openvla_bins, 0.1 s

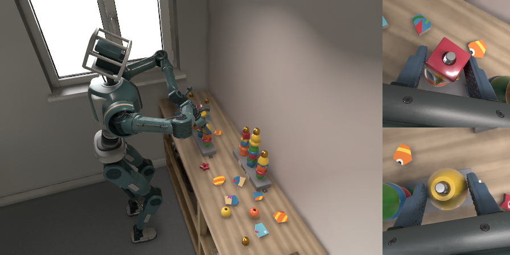R 92 5 1569, 54 54 65, 30 59 -75, 55. L 34 -117 1713, 61 31 73, 54 52 -66, 51. Base. Camera 1166, -3 -78 -63

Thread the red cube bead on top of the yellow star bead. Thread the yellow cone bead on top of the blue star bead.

128 128 128 128 128 128 154 128 128 128 128 128 128 159 128 128 128
